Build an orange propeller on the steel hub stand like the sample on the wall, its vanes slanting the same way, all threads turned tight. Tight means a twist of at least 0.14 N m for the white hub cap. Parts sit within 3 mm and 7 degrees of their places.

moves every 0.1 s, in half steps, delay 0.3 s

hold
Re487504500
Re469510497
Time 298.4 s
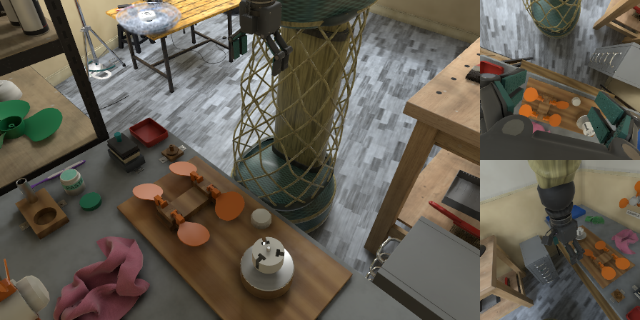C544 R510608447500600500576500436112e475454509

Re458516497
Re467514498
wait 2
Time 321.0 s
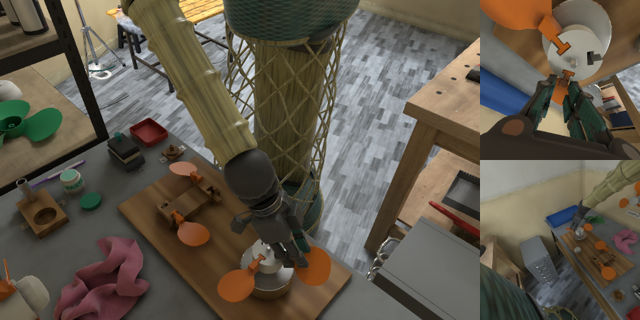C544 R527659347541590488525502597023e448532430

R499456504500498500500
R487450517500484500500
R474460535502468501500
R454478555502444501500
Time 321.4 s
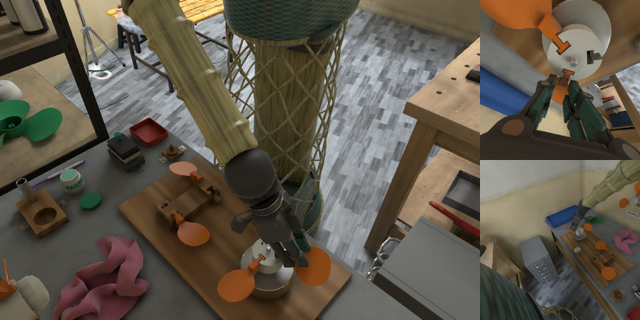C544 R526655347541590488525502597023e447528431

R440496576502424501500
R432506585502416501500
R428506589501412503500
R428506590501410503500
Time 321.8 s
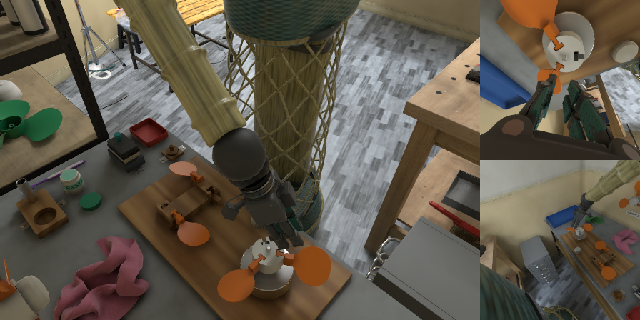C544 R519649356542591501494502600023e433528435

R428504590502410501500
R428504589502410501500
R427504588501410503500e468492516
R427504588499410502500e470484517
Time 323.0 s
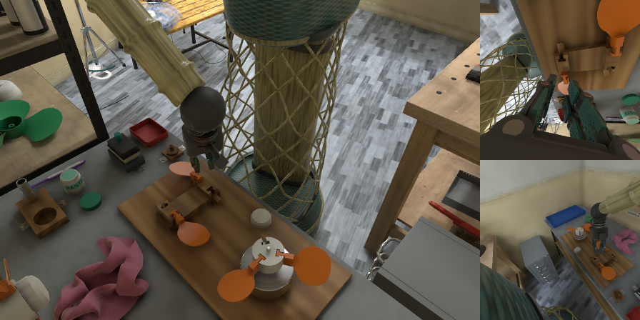C544 R471652412483593533411500454023e408518448

R495538509502490501500e505522491
R499522502e505514493
Re501504498
hold
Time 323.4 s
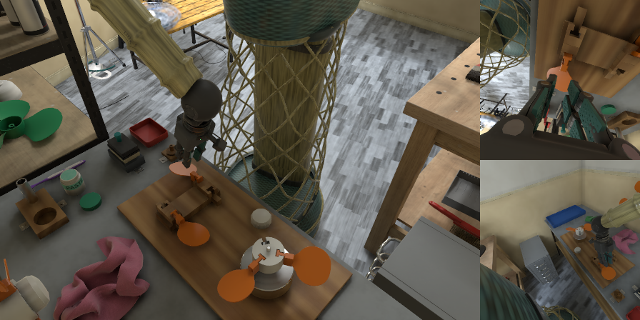C544 R464661420474593527429501429023e407522448

hold
R500500500
hold
hold
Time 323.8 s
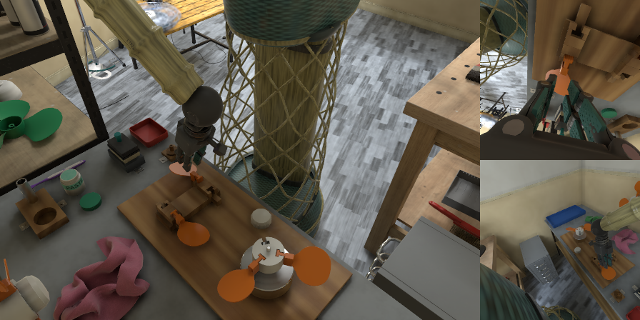C544 R464663420474593526430501429023e407522448

hold
R501516503498500499500
R501532503
R499536502498500499500
R500532500e500524496
R500522500e499518497
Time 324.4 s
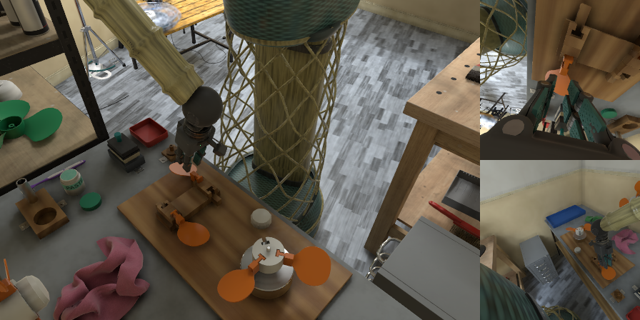C544 R464665421474593526430500429023e408525447

R500510500e498510499
R500504500
hold
hold
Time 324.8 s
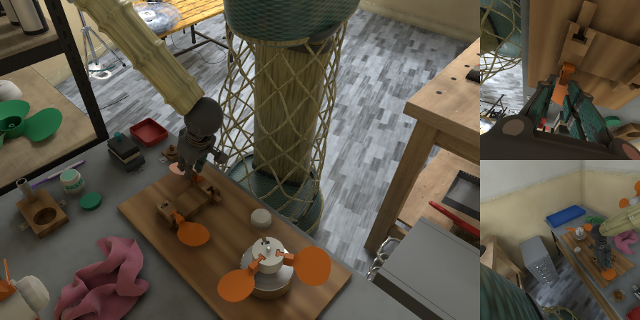C544 R464671421474593525430500429023e408529446

R502500501500500500485
hold
hold
hold
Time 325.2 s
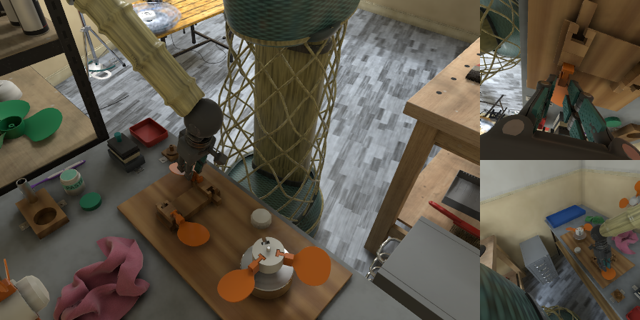C544 R464672421475593525429500429023e408529446

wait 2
R500484500
R500468500
R500456500
R500448500e491464514
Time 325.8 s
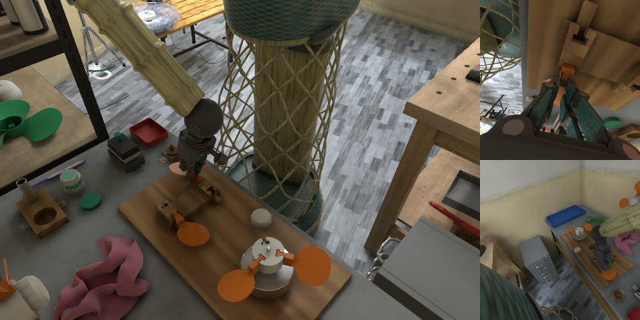C544 R464671421475593525429500429013e408528446

R502428501e486452520
R505412493500502500500e489438524
R524414470502508501500e507452509
R544432444504516501500e530478488
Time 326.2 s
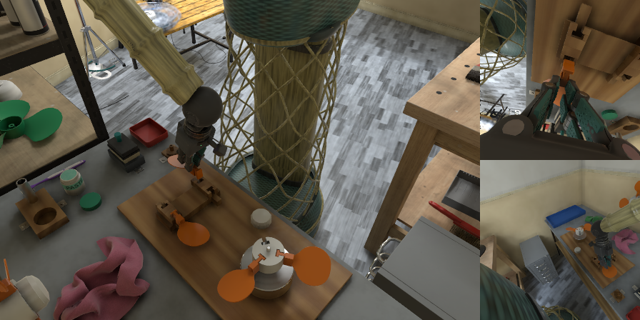C544 R464661421474593525430500429013e406519449

R561462422503520503500e551506468
R572490410503524503500e564530455
R576502405501526503500e572542450
R576500405501524503500e575542453
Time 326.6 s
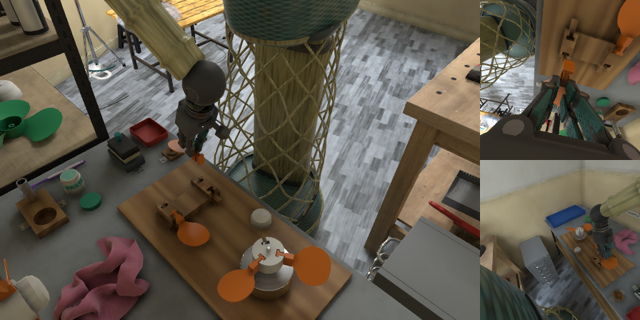C544 R470644413476593528424500435013e411513448

R576500407502524501500e576544458
R576502407500524500500e577550460
R576502405499526502500e585552461
R576502407501524503500e578568467
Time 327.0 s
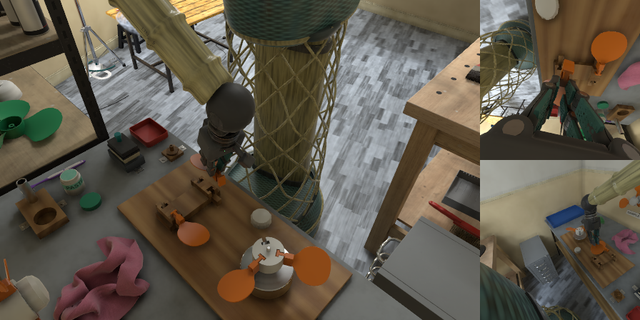C544 R487643392480592535413500450013e428522437

R567504418500522500500e561580474
R552510434500518500500e556570481
R531518458499510502500e535558487
R515524482497504501500
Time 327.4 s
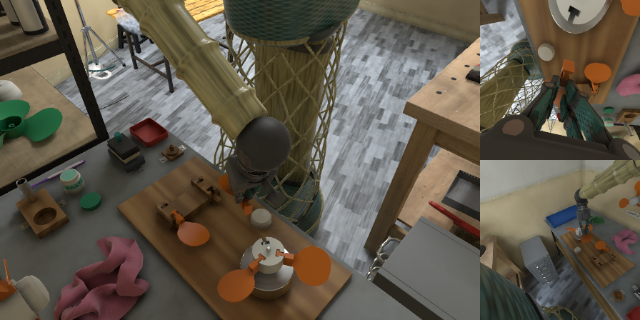C544 R503643372486591540406500467013e444537430

R505518493498502499500e501530498
R501508498e498518499
Re498506499
hold
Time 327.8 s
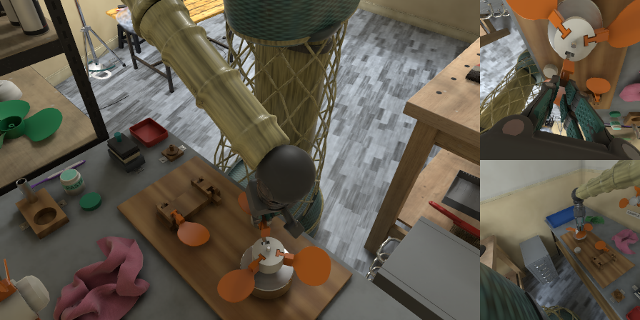C544 R509647364489591541403500474013e449547429

hold
R500510500
R498520499498500499500
R498520499
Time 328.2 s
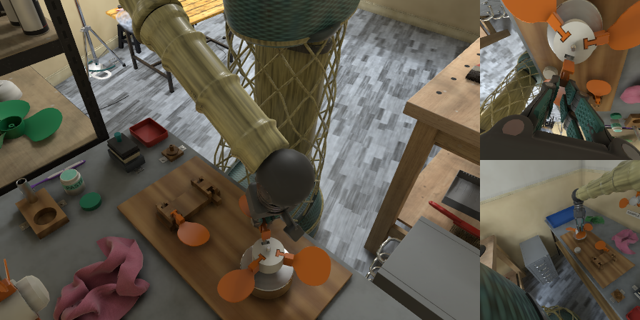C544 R509647364489591540403500474013e449547429

R500514500
R502512501
R500514500
R500520500
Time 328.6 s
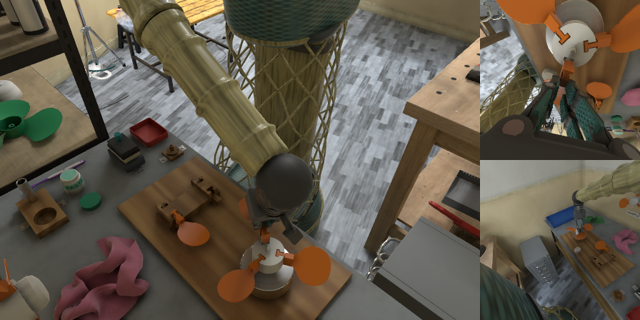C544 R509651364490591540403500474013e449550429

R500524500
R500526500
R500522500e502522501
R499516502
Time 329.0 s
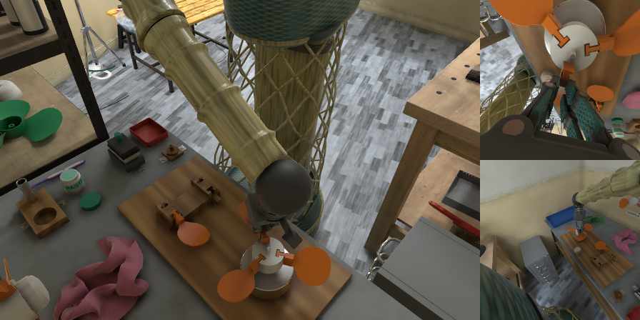C544 R509655364490591540403500474013e451552429

R499510502
hold
hold
R500504500502500501510
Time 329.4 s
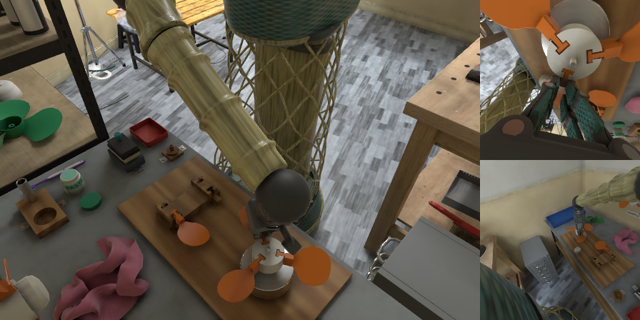C544 R509659364490591540403500474013e451555429

hold
hold
hold
hold
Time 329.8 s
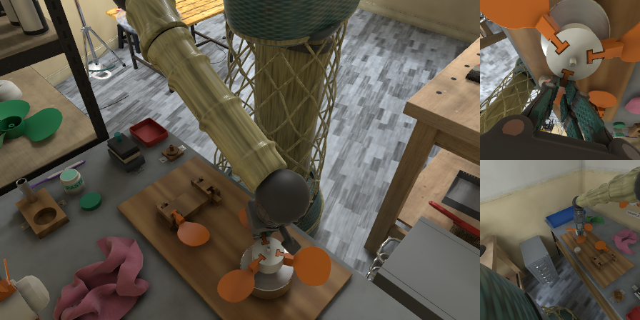C544 R509660364489591540403500474023e451556429

hold
hold
R500474500
R500452504498502499540
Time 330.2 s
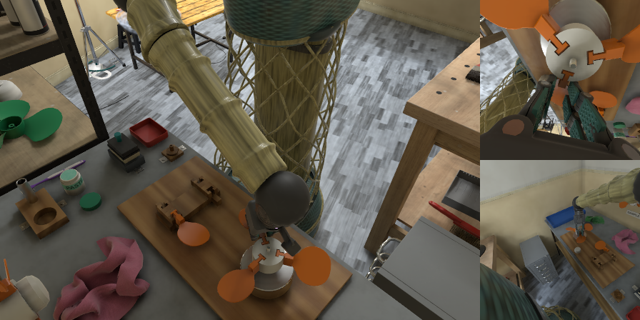C544 R509660364489591540403500474023e451556429

R502450522488510498540
R507462545480520497540
R504476568472530496531e404428528
R508492582463538497500e406426533
